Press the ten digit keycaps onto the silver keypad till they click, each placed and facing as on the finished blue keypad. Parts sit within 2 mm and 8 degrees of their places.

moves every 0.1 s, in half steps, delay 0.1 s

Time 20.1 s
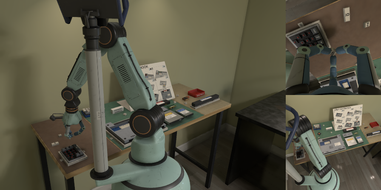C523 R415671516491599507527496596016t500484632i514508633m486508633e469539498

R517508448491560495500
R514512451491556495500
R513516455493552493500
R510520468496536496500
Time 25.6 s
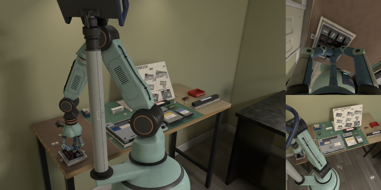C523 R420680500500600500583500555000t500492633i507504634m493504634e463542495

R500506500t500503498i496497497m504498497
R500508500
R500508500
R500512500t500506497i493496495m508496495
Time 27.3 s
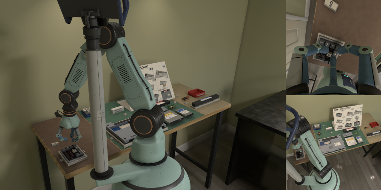C523 R413671511491599504589507545028t500477633i519511632m481511632e468539496

R436494583500528508500t500499499
R436508583497528497500
R436518583494526489500
R443524575492524488500
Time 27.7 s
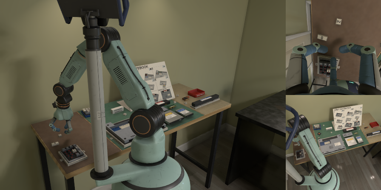C523 R399671529490599505596509526032t500476632i521512632m479512632e462544502

R450528565494522486500
R466530544495514488500
R481528524497508495500
R492514509
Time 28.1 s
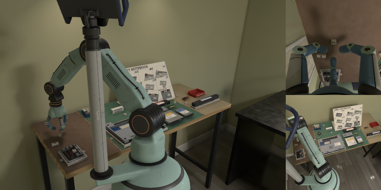C523 R390677541500600500599500512032t500476632i521512632m479512632e450558511

R499504501
hold
hold
hold
R501512501
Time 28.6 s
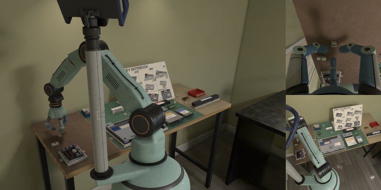C523 R389678542500600500599500511032t500476632i521512632m479512632e449560512

R500526503
R500534503
R501536501
R501532501
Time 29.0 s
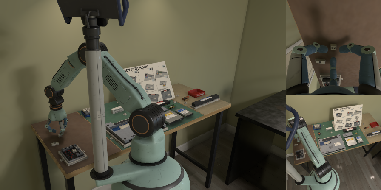C523 R389683542500600500599500511032t500476632i521512632m479512632e447563513

R500524500
R500512500
R500504500
hold
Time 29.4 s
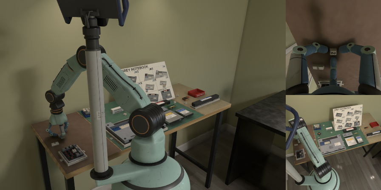C523 R389688542500600500599500511032t500476632i521512632m479512632e445565515

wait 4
Rt500505500i496498500m504498500
hold
Rt500505500i496498500m504498500
Rt500503500i496498500m504498500
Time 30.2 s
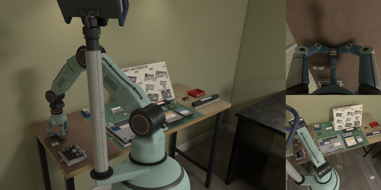C523 R389688542500600500599500511025t500480632i518511632m482510632e445565515

Rt500503500i496498500m504498500
Rt500503500i496497500m504498500
Rt500504500i496497500m504497500
Rt500504500i496497500m504497500
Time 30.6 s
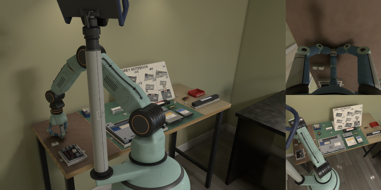C523 R389688542500600500599500511017t500483633i514509632m486508633e445565515

Rt500500499i499499499m501499499
R500502500500500497500t500502498i496497497m504498497
Rt500503497i495497496m505497496
hold
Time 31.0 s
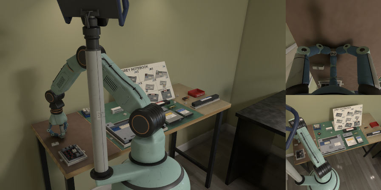C523 R389688542500600500599500511016t500483633i514508633m487508633e445566515

hold
R501482499501498501500t500502499i497498498m503499498
R503464494500494503500
R516448477503478505500
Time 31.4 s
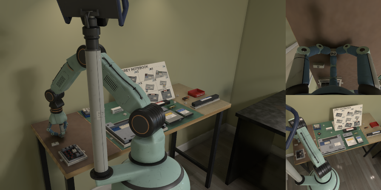C523 R389685542500600500599500512016t500483633i514508633m487508633e446565514

R527442457505462510500
R534450444508450512500
R538464437511442512500t500502498i496498497m503498497
R539472436512440511500t500503498m504498497
